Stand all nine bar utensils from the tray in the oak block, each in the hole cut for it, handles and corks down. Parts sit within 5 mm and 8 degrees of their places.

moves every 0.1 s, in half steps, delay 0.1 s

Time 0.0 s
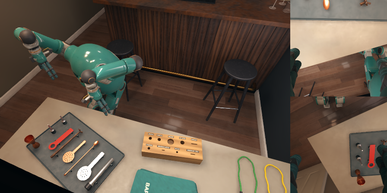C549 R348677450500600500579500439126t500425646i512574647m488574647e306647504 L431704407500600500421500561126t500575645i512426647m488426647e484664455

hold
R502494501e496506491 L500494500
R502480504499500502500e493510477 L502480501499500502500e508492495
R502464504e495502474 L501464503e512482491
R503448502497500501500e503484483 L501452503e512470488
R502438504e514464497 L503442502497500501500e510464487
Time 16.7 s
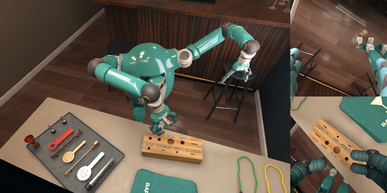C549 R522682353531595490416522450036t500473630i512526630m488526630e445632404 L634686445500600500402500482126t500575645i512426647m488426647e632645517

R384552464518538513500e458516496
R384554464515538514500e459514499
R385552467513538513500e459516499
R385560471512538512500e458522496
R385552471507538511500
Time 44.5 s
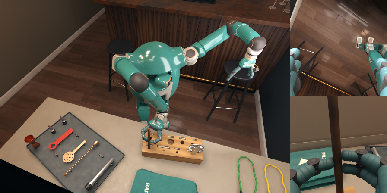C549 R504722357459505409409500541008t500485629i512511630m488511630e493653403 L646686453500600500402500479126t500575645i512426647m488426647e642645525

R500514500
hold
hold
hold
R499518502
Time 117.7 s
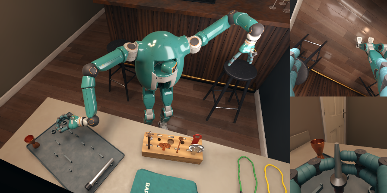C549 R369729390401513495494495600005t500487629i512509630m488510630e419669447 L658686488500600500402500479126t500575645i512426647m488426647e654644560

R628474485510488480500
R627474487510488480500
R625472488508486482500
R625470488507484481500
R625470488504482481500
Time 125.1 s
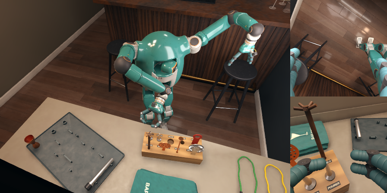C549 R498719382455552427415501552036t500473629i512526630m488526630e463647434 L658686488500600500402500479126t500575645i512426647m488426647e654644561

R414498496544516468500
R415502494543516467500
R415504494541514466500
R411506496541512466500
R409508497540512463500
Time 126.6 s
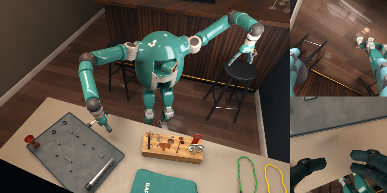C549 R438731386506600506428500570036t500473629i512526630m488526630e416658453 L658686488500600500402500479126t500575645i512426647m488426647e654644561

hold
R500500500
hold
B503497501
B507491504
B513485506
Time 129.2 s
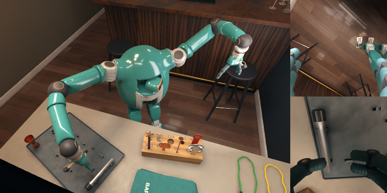C549 R424731329505600506420500560036t500473629i512526630m488526630e393658393 L630686458500600500406500467126t500575645i512426647m488426647e617644529

R499494467
R498494452
R498496445
R498500445
R497504454
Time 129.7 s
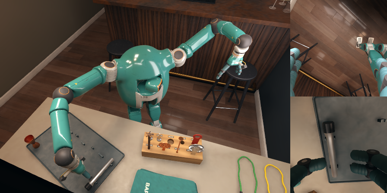C549 R423730317505600507420500560036t500473629i512526630m488526630e403662385 L630686458500600500406500467126t500575645i512426647m488426647e617644529

R498506468
R501504479
R500502488500498500500
hold
hold
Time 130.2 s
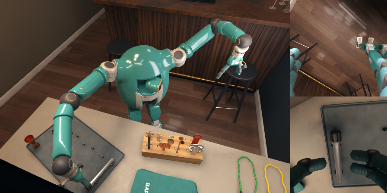C549 R423731312505600507420500560036t500473629i512526630m488526630e409665381 L630686458500600500406500467126t500575645i512426647m488426647e617644529

hold
R508512510
R516526521
R523540532
R531548537
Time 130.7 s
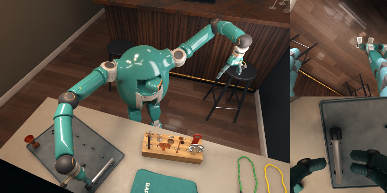C549 R426736316505600507420500559036t500473629i512526630m488526630e406665383 L630686458500600500406500467126t500575645i512426647m488426647e617644529

R535558544500498500500
R536564545
R532562540500498500500
R526558534e495506501
R518550525
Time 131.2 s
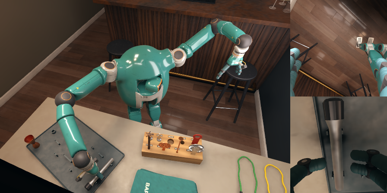C549 R434750326504600507419499558036t500473629i512526630m488526630e402666385 L630686458500600500406500467126t500575645i512426647m488426647e617644529

R512542514
R506532506
R502522504
R502512501
hold
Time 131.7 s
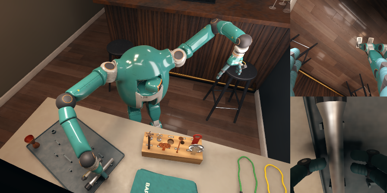C549 R436760329504600507419500558036t500473629i512526630m488526630e402669384 L630686458500600500406500467126t500575645i512426647m488426647e616644529

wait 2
R498498499t500506500i500495500m500495500
R498496499
Rm500495500
Rt500503500i500495500m500495500
Rt500497500i500495500m500495500
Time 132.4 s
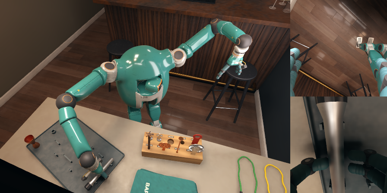C549 R436759328504600507419500558026t500478630i512521630m488521630e402669384 L630686458500600500406500467126t500575645i512426647m488426647e616644529

Ri500495500m500495500
Ri500495500m500495500
Ri500495500m500495500
Ri500495500m500495500
Ri500495500m500495500
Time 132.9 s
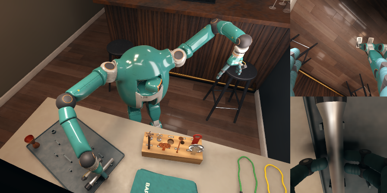C549 R436759328504600507419500558022t500475630i512514630m488514631e402669384 L630686458500600500406500467126t500575645i512426647m488426647e616644529

Ri500495500m500495500
Rt500504500i500500499m500500499
Rt500508498i500499499m500499499
Rt500512496i500496497m500496497
R500496500t500512495i500493496m500493496
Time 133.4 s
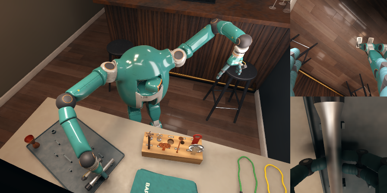C549 R436759328504600507419500558019t500476630i512512631m488512631e402669384 L630686458500600500406500467126t500575645i512426647m488426647e616644529

R500478500i500492496m500492496
R502456501t500511496i500491496m500491496
R512436507t500511495
R524420514498498499500
R541408529495492497500
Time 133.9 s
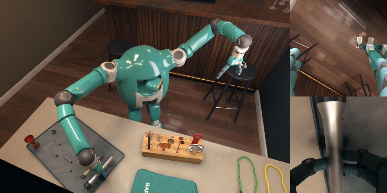C549 R438749329504600506419500558017t500478630i512512631m488512631e400663387 L630686458500600500406500467126t500575645i512426647m488426647e616644529

R553402543493488496500e484448528
R566402553490484494500
R572406559485482494500
R578416565482480494500
R582420565480478495500
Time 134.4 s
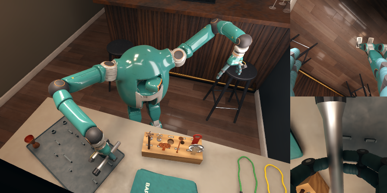C549 R455724342509600497412510546017t500478630i512512631m488512631e395651394 L630686458500600500406500467126t500575645i512426647m488426647e617644529

R587426568475478495500
R592432569470478496500e510462511
R597440567463476499500e528458500
R603446566458476501500e547456491
R608452562455476501500e569454483
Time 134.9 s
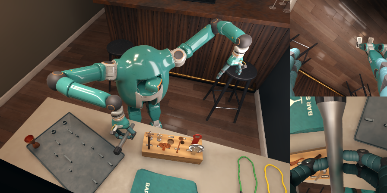C549 R480705359515595471405521521017t500478630i512512631m488512631e401641395 L630686458500600500406500467126t500575645i512426647m488426647e617644529

R609458555450476503500e590446481
R611470548449478504500
R613474541446478505500
R613484532446480505500
R614492523444482504500e663480497
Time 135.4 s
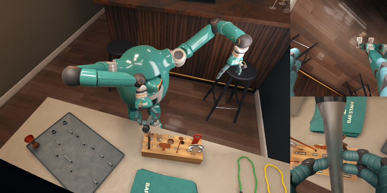C549 R510695372522572434403520490017t500478630i512512631m488512631e434629390 L630686458500600500406500467126t500575645i512426647m488426647e617644529

R617504514445484502500e670496508
R621514504445486502500e671514518
R619530492446488501500e663538523
R611546482449488500500e648558525
R590560477456490500500
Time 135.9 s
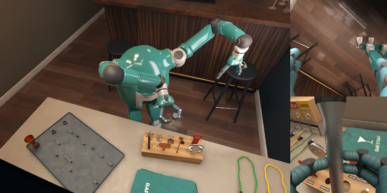C549 R542698372530533410405507470017t500478630i512512631m488512631e477635395 L630686458500600500406500467126t500575645i512426647m488426647e617644529

R566568474465494500500
R540566480475496499500e575558523
R521560484484498500500e556544526
R508546491e531534514
R500532496498500499500e515524502
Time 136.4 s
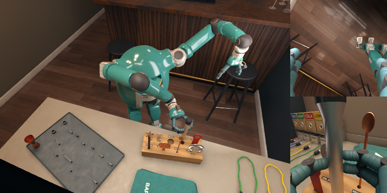C549 R556714368535509407406499465017t500478630i512512631m488512631e496650400 L630686458500600500406500467126t500575645i512426647m488426647e617644529

R498520499e507516497
R498508499
hold
hold
hold
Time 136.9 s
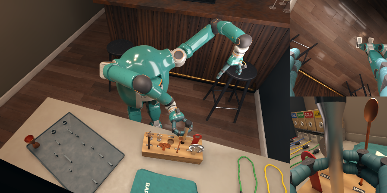C549 R556717367535508407406500465017t500478630i512512631m488512631e497652400 L630686458500600500406500467126t500575645i512426647m488426647e617644529

hold
R500512493497500501500
R499520490495500501500
R500522493
R501516498i500490495
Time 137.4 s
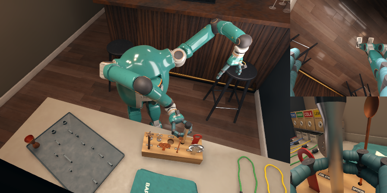C549 R556721366535506406406498465017t500478630i512512631m488512631e498655400 L630686458500600500406500467126t500575645i512426647m488426647e617644529

R500514500
R500512500
R500508500
hold
hold
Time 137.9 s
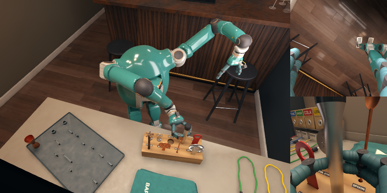C549 R556723366535506406406498465017t500478630i512512631m488512631e499658399 L630686458500600500406500467126t500575645i512426647m488426647e617644529

R500518500
R498536499
R498548499
R500548500
R500542500
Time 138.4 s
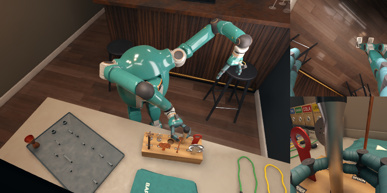C549 R556732366535506406406498465017t500478630i512512631m488512631e501665399 L630686458500600500406500467126t500575645i512426647m488426647e617644529

R498530499
R500516500
R500506500
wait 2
Rt500506497i500495497m500496498
Rt500500499i500499500m500499500
Rt500499500i500501500m500501500
Rt500498500i500503500m500503500
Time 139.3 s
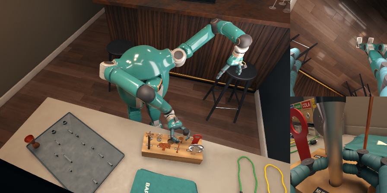C549 R555736366535506407406498465020t500476630i512513631m488513631e501669399 L630686458500600500406500467126t500575645i512426647m488426647e617644529

Rt500497500i500504500m500504500
Rt500494501i500511500m500511500
Rt500496500i500509500m500509500
Rt500500499
Rt500504499
Ri500500499
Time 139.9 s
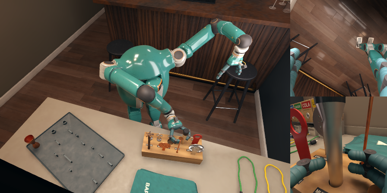C549 R555736366535506406406498465034t500471630i512523631m488522631e501669399 L630686458500600500406500467126t500575645i512426647m488426647e617644529

Rt500503500
hold
hold
hold
R490490520t500491499i500509500m500508499e514476520
R481474540504502500500t500485506i500514507m500514506e518454532
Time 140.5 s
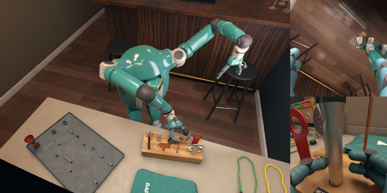C549 R555736366535507406406498465031t500475630i512523630m488523631e501669399 L630686458500600500406500467126t500575645i512426647m488426647e617644529

R471450548514510499500t500486506i500513507e507420532
R461430546527518497500t500493505e478402513
R445416535540526496500t500499502e442394484
R431408522546532493500
R423416512550536490500
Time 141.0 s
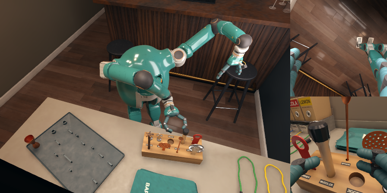C549 R542718378519532407402509483058t500462636i512537637m488537637e493643401 L630686458500600500406500467126t500575645i512426647m488426647e617644529

R418426505549538487500t500501499
R417442499549538485500t500499500
R414452496549540485500t500499500
R414464493547540484500e381476473
R415472491543542482500
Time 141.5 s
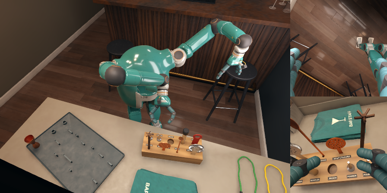C549 R519704378496569427405521525058t500462636i512537637m488537637e461630391 L630686458500600500406500467126t500575645i512426647m488426647e617644529

R417478490541544482500
R418484489541546482500
R419486487539546481500
R418490489536546482500
R417496490535548481500
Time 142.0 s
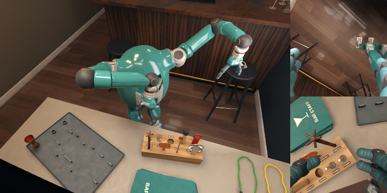C549 R496700376487591461429519568058t500462636i512537637m488537637e431633388 L630686458500600500406500467126t500575645i512426647m488426647e617644529

R418498489532550482500
R418500489531552483500
R418502489530552485500
R416506489529554487500
R413508490528554489500
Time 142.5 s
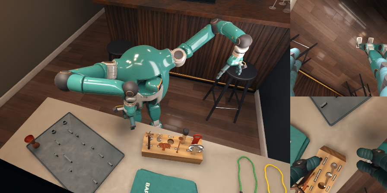C549 R474700374492600494472503596058t500462636i512537637m488537637e406641393 L630686458500600500406500467126t500575645i512426647m488426647e617644529

R413510490527554490500
R411510489527556490500
R408512490525558494500
R405514492521558496500
R400518492520558498500
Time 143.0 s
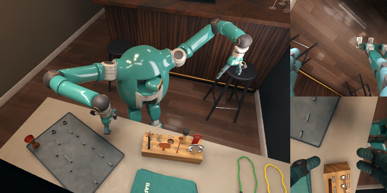C549 R452703372503598517518482597058t500462636i512537637m488537637e390647402 L630686458500600500406500467126t500575645i512426647m488426647e617644529

R394520491521558501500
R388520492520558505500
R383522493518558508500
R376526494513558513500
R369528494510558518500
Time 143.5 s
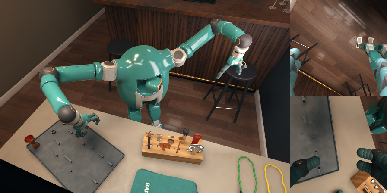C549 R419709371514594530570469564058t500462636i512537637m488537637e374654418 L630686458500600500406500467126t500575645i512426647m488426647e617644529

R364528494507556520500
R363530495503554523500
R364530498497550524500
R363528500493548524500e482512538
R363528500488546521500
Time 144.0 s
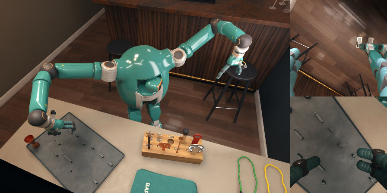C549 R385717370510596526595483525058t500462636i512537637m488537637e369656428 L630686458500600500406500467126t500575645i512426647m488426647e617644529

R363528503484544519500
R361526506483544518500
R364522505482542515500
R376520505484536511500
R389516506485530510500e497508510
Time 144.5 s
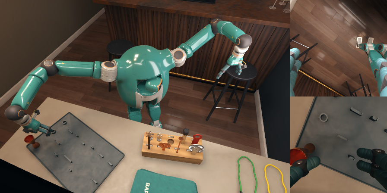C549 R348723372503599510599498486058t500462636i512537637m488537637e366658437 L630686458500600500406500467126t500575645i512426647m488426647e617644529

R408512506487522506500
R426508507489518503500
R446504505492512502500
R463502504
R479502499
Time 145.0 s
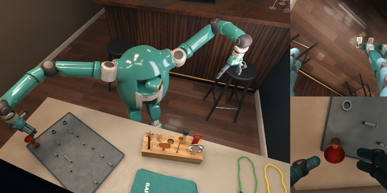C549 R326726374500600500595500469058t500462636i512537637m488537637e366659436 L630686458500600500406500467126t500575645i512426647m488426647e617644529

R491502499
R497500501500502500500
hold
R500500500
hold
R501502498
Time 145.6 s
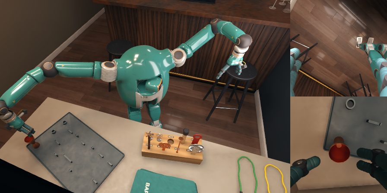C549 R325726374500600500595500468058t500462636i512537637m488537637e366659435 L630686458500600500406500467126t500575645i512426647m488426647e617644529

R500516496
R499532490
R498546487
R498554487
R498552492
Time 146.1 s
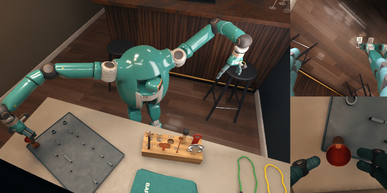C549 R325735371500600500595500469058t500462636i512537637m488537637e367660430 L630686458500600500406500467126t500575645i512426647m488426647e617644529

R499544495
R499532497
R501522498
R500510500
hold
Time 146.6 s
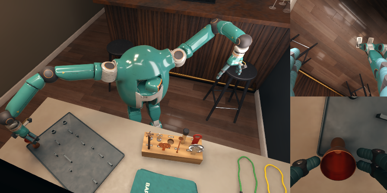C549 R325743370500600500595500469058t500462636i512537637m488537637e369661426 L630686458500600500406500467126t500575645i512426647m488426647e617644529

hold
R500500500t500505495i500495493m500495493
Rt500506493
Rm500495495
Rt500502497i500496498m500495498
Ri500496500m500495500
Rt500501500i500495500m500495500
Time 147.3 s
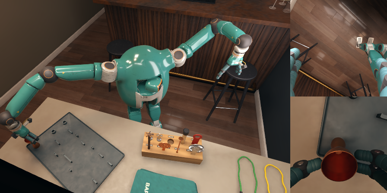C549 R324743370500600500595500469047t500467629i512531631m488531631e369661426 L630686458500600500406500467126t500575645i512426647m488426647e617644529

Rt500502500i500495500m500495500
Rt500498503i500495500m500501500
Rt500501501i500499499m500499499
Rt500504500i500499499m500498499
Rt500507498i500498499m500496499
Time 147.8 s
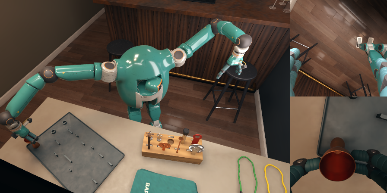C549 R325743370500600500595500469044t500466631i512526631m488527630e369661426 L630686458500600500406500467126t500575645i512426647m488426647e617644529

Ri500497499m500496499
Rt500505498i500496499
Rm500496499
hold
hold
R500478500
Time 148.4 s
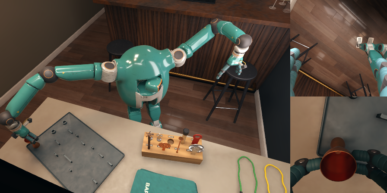C549 R324743370500600500595500469041t500468630i512527630m488527630e369661426 L630686458500600500406500467126t500575645i512426647m488426647e617644529

R503456499500498500500
R509436496500494500500
R524424495502486497500
R550422495504476493500
R573426495505468491500
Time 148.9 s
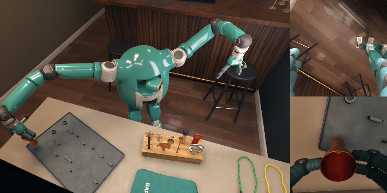C549 R328728370502600501597498476041t500468630i512527630m488527630e367659432 L630686458500600500406500467126t500575645i512426647m488426647e617644529

R595434501507460488500
R609440504506452485500
R616450508504448481500
R617458514503448479500
R615464517503446479500
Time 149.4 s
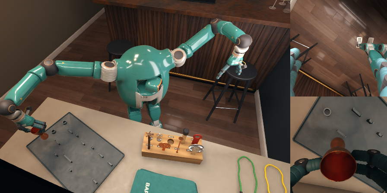C549 R356712370513599508598486516041t500468630i512527630m488527630e366658438 L630686458500600500406500467126t500575645i512426647m488426647e617644529

R614470519502446478500
R612476520499446478500
R611478521497446477500
R611480521495446476500e499506497
R611482524494448478500e499508495
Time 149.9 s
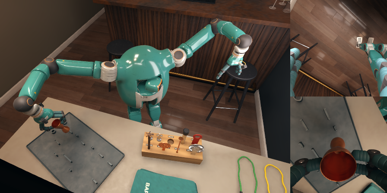C549 R386705376524596517574471561041t500468630i512527631m488527630e366658440 L630686458500600500406500467126t500575645i512426647m488426647e617644529

R611484524491448480500
R613486525488448481500
R616488525488446481500
R616488525487446483500
R618490524485448486500
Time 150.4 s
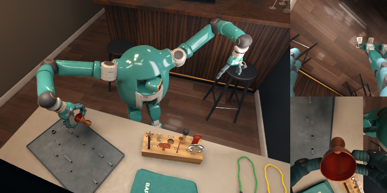C549 R414701382530593521535469588041t500468630i512527631m488527630e366657437 L630686458500600500406500467126t500575645i512426647m488426647e617644529

R620490525481448489500t500505497
R625492525481448493500
R628494523480448495500
R630494519480450498500e554466416
R630496517480452502500
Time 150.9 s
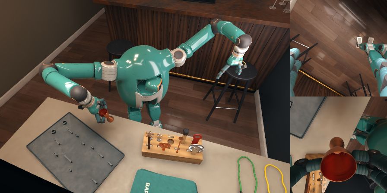C549 R451699388526595519481486597041t500469629i512527631m488527630e376651417 L630686458500600500406500467126t500575645i512426647m488426647e617644529

R630496512481456505500
R630500508483458506500
R631500503483460509500
R631502499483462509500e640460425
R631504492485464510500
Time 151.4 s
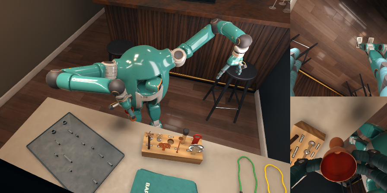C549 R486698391513598511444498583041t500469629i512527631m488527630e408640392 L630686458500600500406500467126t500575645i512426647m488426647e617644529

R630506484487468511500
R629512474489472510500
R625516462489474510500
R615524452492480509500
R604530446494486506500
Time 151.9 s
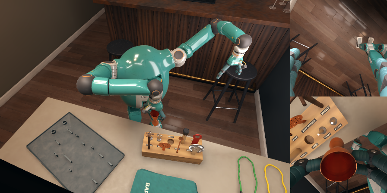C549 R520701383501600503424499564041t500469629i512527631m488527630e448639383 L630686458500600500406500467126t500575645i512426647m488426647e617644529

R583540442
R562548446
R539552458
R521552473e524526495
R508544486e509518496
